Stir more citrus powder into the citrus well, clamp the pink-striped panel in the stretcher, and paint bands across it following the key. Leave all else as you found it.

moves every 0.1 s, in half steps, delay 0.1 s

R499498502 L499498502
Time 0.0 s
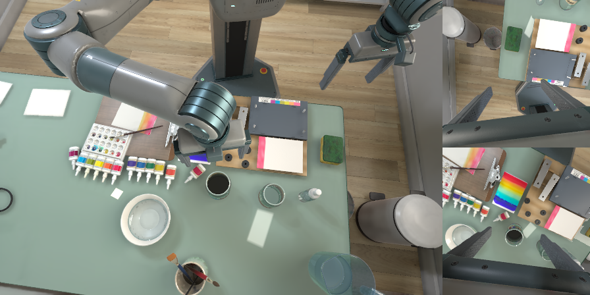C572 R494648290500600500599500516128e422591334 L590647347500600500401500484128e664593384

B498496494
B494485480
B489471462
B484460446
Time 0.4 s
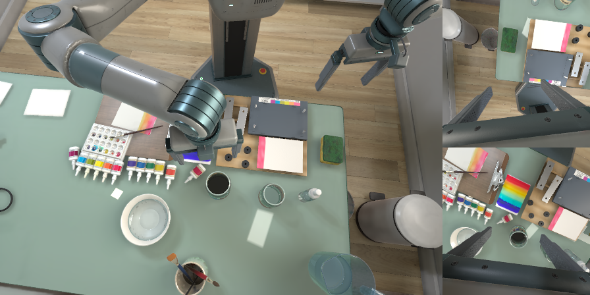C572 R481648292499600500599501511128e410591341 L580648344499600500401499489128e655593378

B480453437
B479452435
B482456441
B486467454
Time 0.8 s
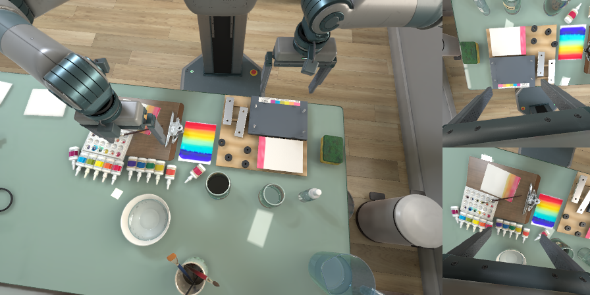C572 R430648308501600500600499493128e371591367 L536647342501600500400501507128e619593361

B492480472
hold
R511498499
hold
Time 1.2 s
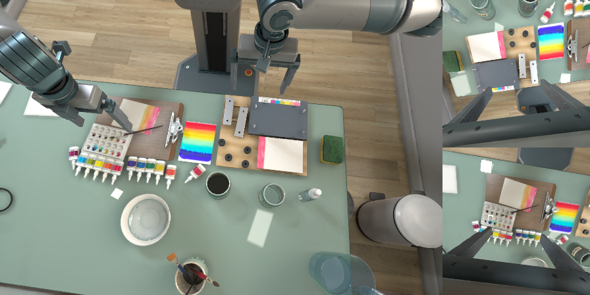C572 R419648313500600500599500488128e362591376 L527647342500600500401500512128e609593358

hold
hold
L496496505
hold
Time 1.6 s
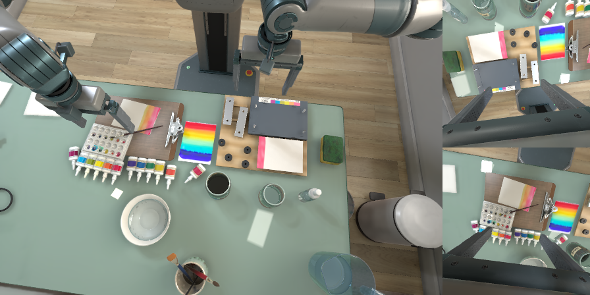C572 R419648313500600500599500488128e362591376 L526647342500600500401500512128e609593357

hold
hold
hold
hold
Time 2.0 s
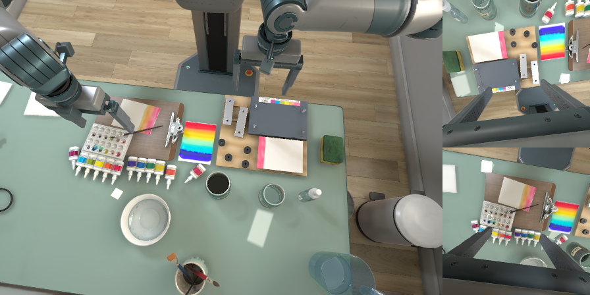C572 R419648313500600500599500488128e362591376 L527647342500600500401500512128e609593357

R488510495 L485498490500502500460
R474522484500502500500 L468498473500504500460
R453544469500506500500 L441498449500508500460
R434562454500508500500 L418498427500512500460
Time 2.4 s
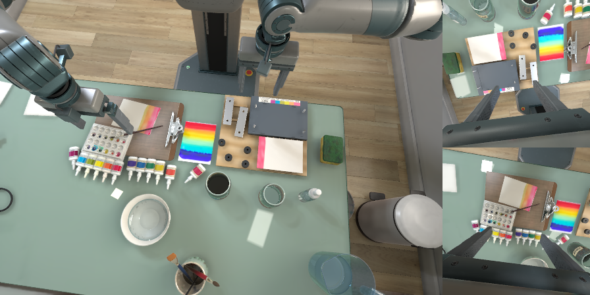C572 R417649312500600500599500487128e362592376 L525647340500600500401500513087e607593356

R418578443500510500500 L399498409500514500466
R410586436500510500500 L386498399500516500500e376498440
R409586438497510500500 L380498394497516500500e368496443
R415582440497510500500 L377498391497516500500
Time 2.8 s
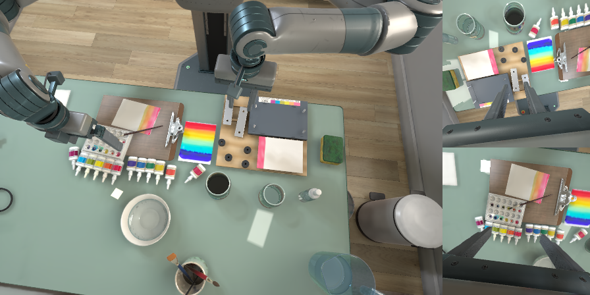C572 R406661303500600501598500483128e361598375 L510647326500600501402500520040e593593348

R430566453 L377498391497516500500
R447550464499506502500 L378498390497516500500
R468530479 L383498393497516500500
L392498401497516500500
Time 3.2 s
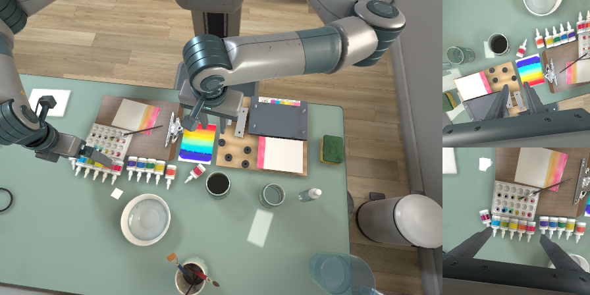C572 R395671296501600501598500479128e361604374 L492647309501600501404500528040e572593340

L413498420
L435498441496510502500
L461498463
hold
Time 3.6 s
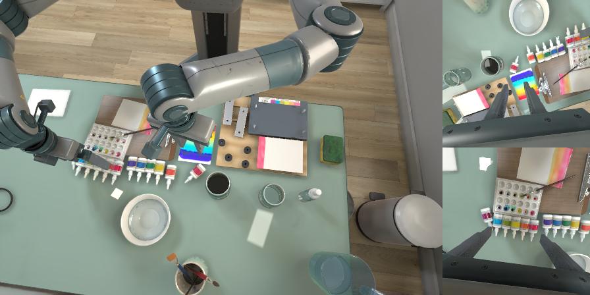C572 R394673295500600500598500478128e361605374 L477647297501600501406500535040e551593337

hold
hold
hold
L500498503500500500500
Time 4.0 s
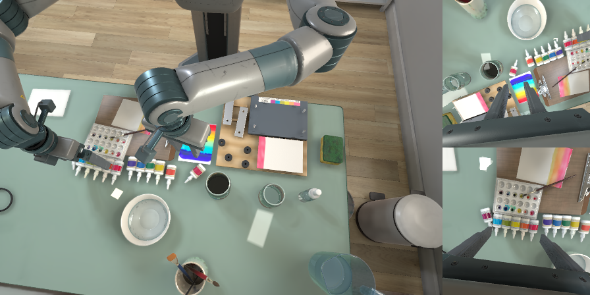C572 R394673295500600500598500478128e361605374 L476647295500600500406500535040e549593337

hold
hold
L503498503
hold
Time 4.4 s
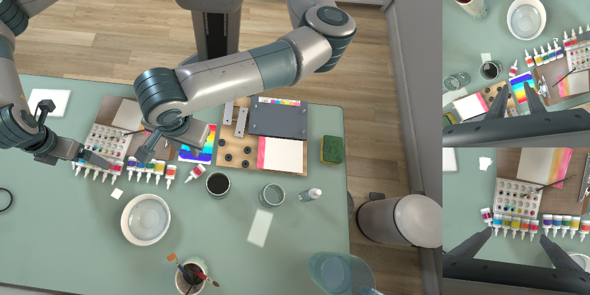C572 R394673295500600500598500478128e361605374 L476647295500600500406500535040e549593337

R503496503 L505496504
R505494504 L506496502
L505496504
hold
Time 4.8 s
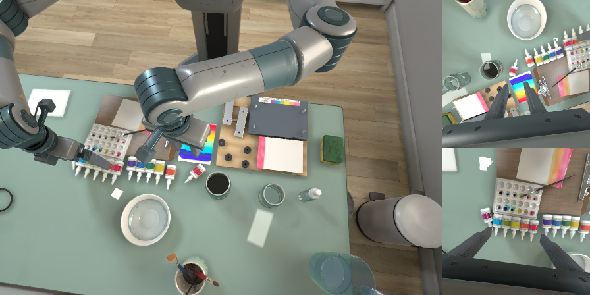C572 R394672295500600500598500478128e361605374 L477647295500600500406500535040e550593337

hold
L503498503
hold
hold
R498516493500500500460
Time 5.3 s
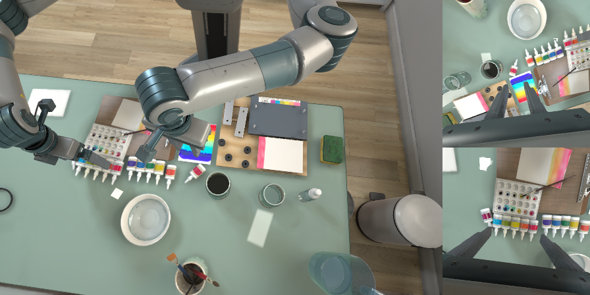C572 R394672295500600500598500478128e361605374 L477647296500600500406500535040e550593337

R494538485500500500460
R489566473500500500460
R485582467500500500460
R487580469499498502460
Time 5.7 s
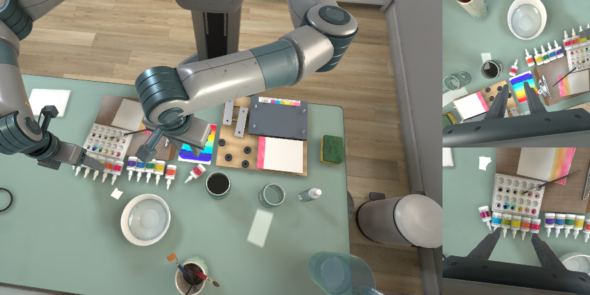C572 R393680292500600501598500478053e363609372 L477647296500600500406500535040e550593337

R491572477499498502467
R497558487
R498548496
R500532500
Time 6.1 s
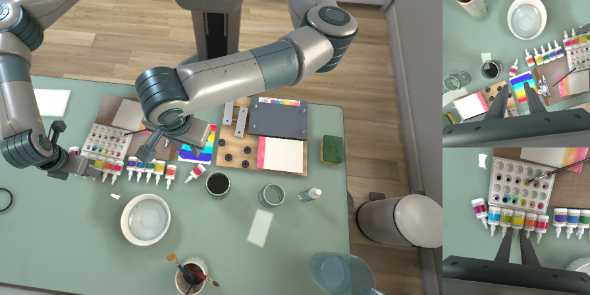C572 R391690288500600500598500479020e366615370 L477647296500600500406500535040e550593337

hold
R502506501
R502500501498502499480
hold
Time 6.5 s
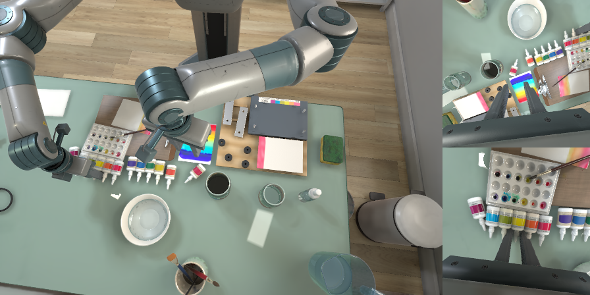C572 R391693288500600500598500479020e366616370 L477647296500600500406500535040e550593337

hold
R500498503500500500500
R503494503
R503478503
R503454503500502500500
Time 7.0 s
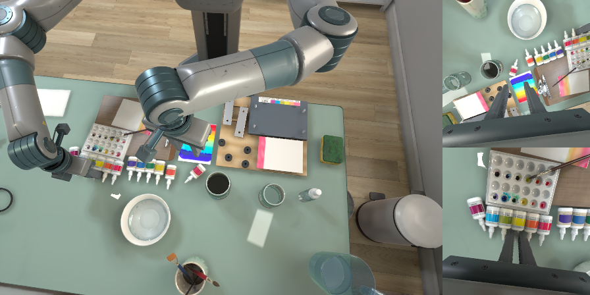C572 R391693288500600500598500479012e366616370 L477647296500600500406500535040e550593337

R504418501494516495500
R507390501490532487500e478448518
R510382500483556476500e455450538
R516386500480576468500e445462548 L497496503500500503500
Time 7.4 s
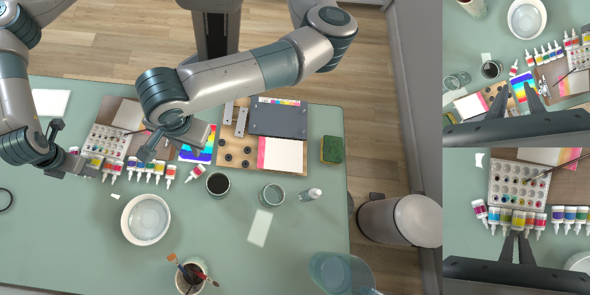C572 R392682288503600497595496470012e362610373 L477647296500600500406500535040e550593337

R516400500479590459500 L479494501500502510500
R518410500480596452500 L451492496499504523500
R517414498482596446500 L410486490498506540500
R518418497486594442500 L371480487499508558500
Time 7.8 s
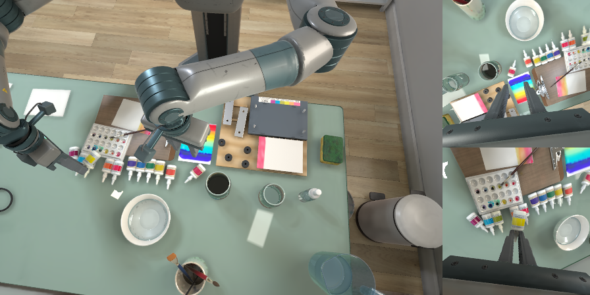C572 R394668288516597483575477438012e354607380 L474646295497600500407497536040e550594337

R518418497490592437500 L342474484497510573500
R518420500495588434500 L323468482496512580500
R518420500499582432500 L318464479494512586500e474578491
R516426500502574432500 L315460480491510586500
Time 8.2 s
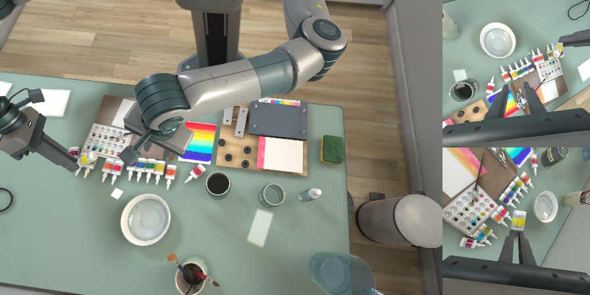C572 R396655287534586463520455413012e343608393 L450643293461592501416464542040e546603336

R513438500503560443500 L322460480490508585500
R510454500503544456500 L335460481491508580500
R507470501503526471500 L365464485492506566500
R506482502 L399472487494504552500
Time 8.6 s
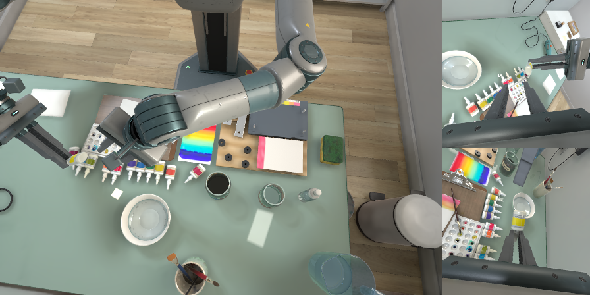C572 R398647287544576453482456412012e339609398 L426638290430571500437438547040e542613335

L438480493496500533500
hold
hold
hold
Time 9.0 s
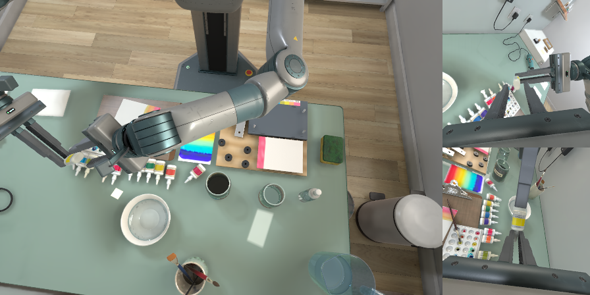C572 R398645287546574451474458413012e338610399 L413635288416554500453427549040e536621336

L502498501499500502500
R502498501 L502498501
hold
L500498503500500500496
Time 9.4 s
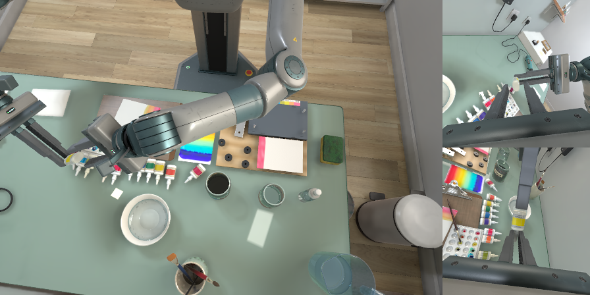C572 R398645287546574451474458413012e338610399 L412635288415553499454427550040e536622336

L490504502
L479512503500500500496
L463522504500500500496
L455528504500500500496
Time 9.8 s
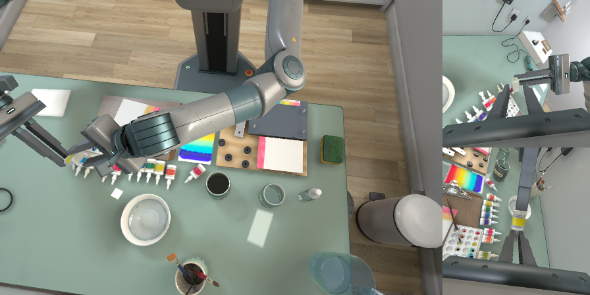C572 R398645287546574451474458413012e338610399 L410636288415553500454427549032e534622336

L455528504500502500495
L462524502
L475516502499500502496
hold
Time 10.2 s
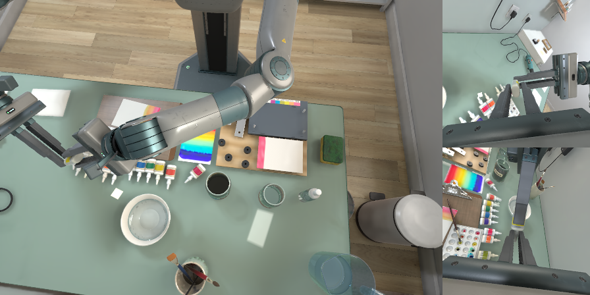C572 R398645287546574451474458413012e338610399 L404640288415553500454426550027e528624337

L497502503499500502496
L500498503500500500500
L502498504500500500496
hold
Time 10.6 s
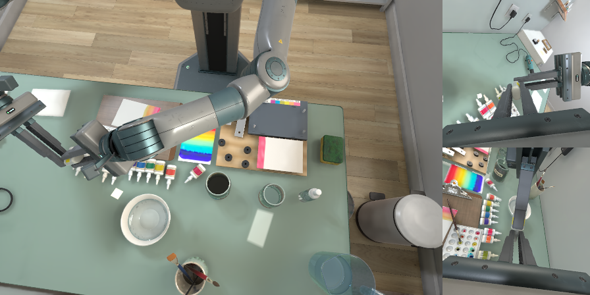C572 R398645287546574451474458413012e338610399 L403641288415553500454426550019e527624338

L500498503500500500496
L500498503506496499505
L500498503540476499500
L502498504578450500500
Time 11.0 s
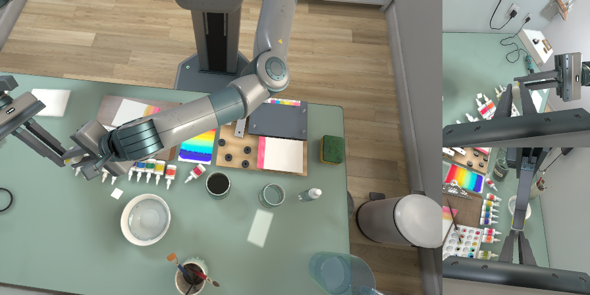C572 R398645287546574451474458413012e338610399 L402641288415553500453426548019e526624338

L503498503612430499500
L503498503629418500500
R504496501497502500500 L503498503635416500500
L500498503638414499500
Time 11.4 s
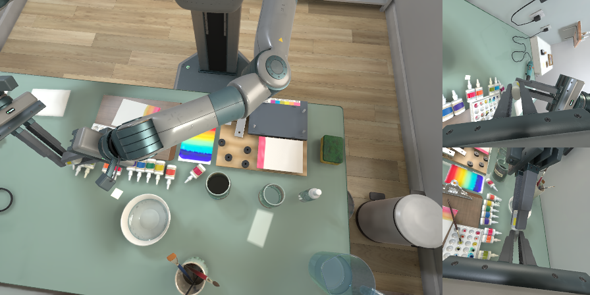C572 R398645287546574451474458413012e338610399 L402641288415553500447415497019e527623338

L500498503638414499500
L500498503638412499500
R503496503 L502498504638412499500
L502498504641412499500
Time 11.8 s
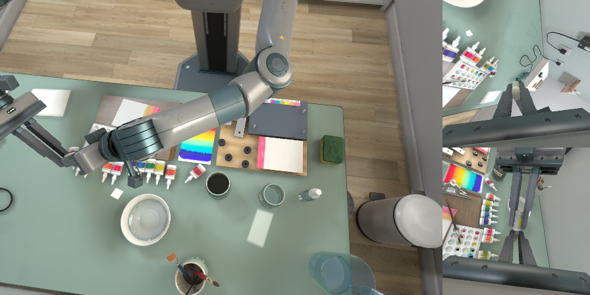C572 R398645287546573450474457413012e338610400 L402641288415553500466445424019e528621337

L502498504641414499500
L502498504641414499500
L502498504638414499500
L502498504638412499500
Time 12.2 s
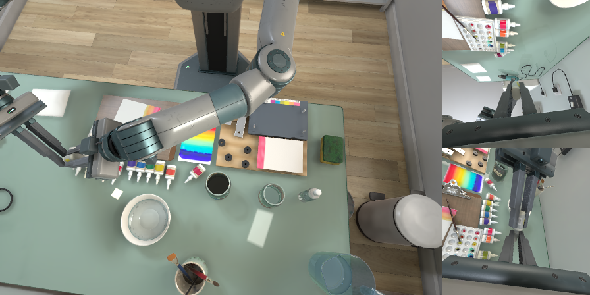C572 R398645287546573450474457413012e338610400 L402641288415553500513522403019e529617337

Re504504495 L502498504638412499500e497472500
L502498504639414498500
L502498504639414498500
L500498503639414501500
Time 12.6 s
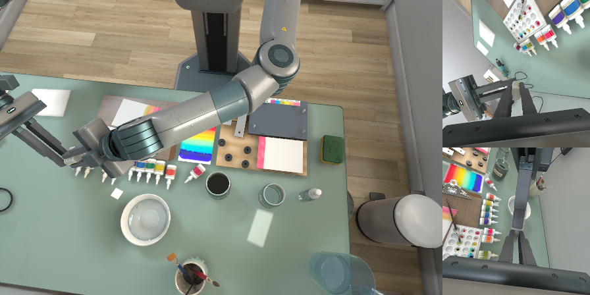C572 R398645287546573450474457413012e338610400 L403641288415553500548576455019e530613337

L502498504638414499500
L503498503638412499500
L503496503639412498500
L503496503639412498500
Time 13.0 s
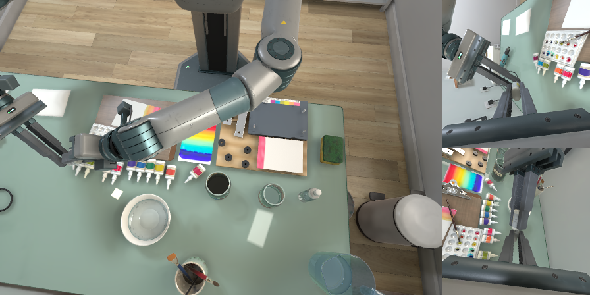C572 R398645287546573450474457413012e338610400 L402641288415553500549579537019e530608337

L503496503639414498500
L503498503632418500500
R502498501500500500500 L503498503599438499500
L503498503
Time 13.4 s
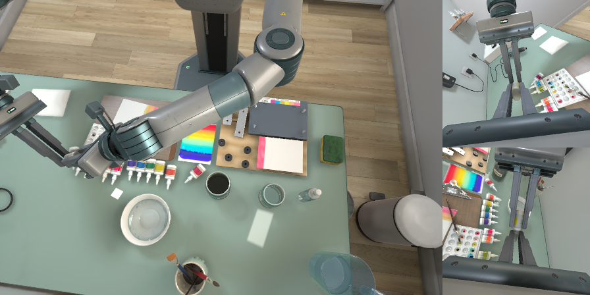C572 R398645287546573450474457413012e338610400 L402641288415553500523537590019e530605337

hold
R502496501
hold
hold
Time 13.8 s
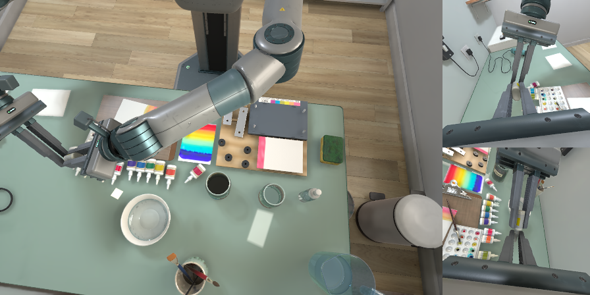C572 R398645287546573450474458413012e338610399 L402641288415553500507512599019e530602337

L503498503500500500521
hold
hold
hold
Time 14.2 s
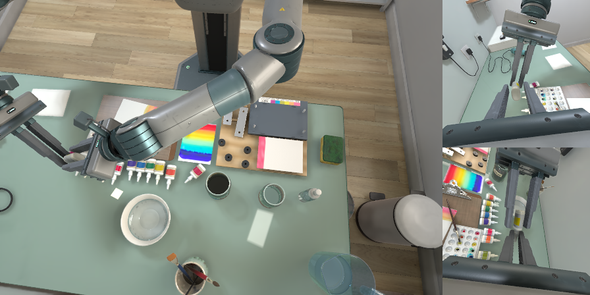C572 R398645287546573450474457413012e338610399 L402641288415553500507512599040e530602337

L503496503494504501500
L503496503457526501500
L503498503416552501500
L503498503382574502500
L503498503365586500500
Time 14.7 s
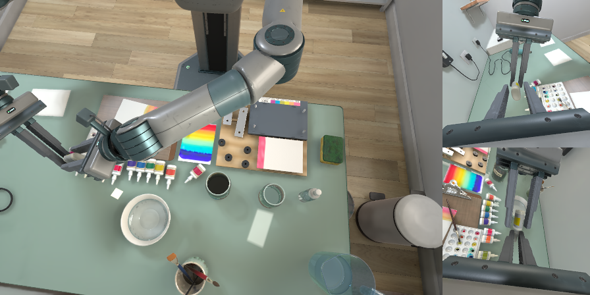C572 R398645287546573450474457413012e338610399 L403641288415553500517527595040e530604337

L503498503357590501500
L502496501354590501500
L502498501354592501500
L502496501354592501500
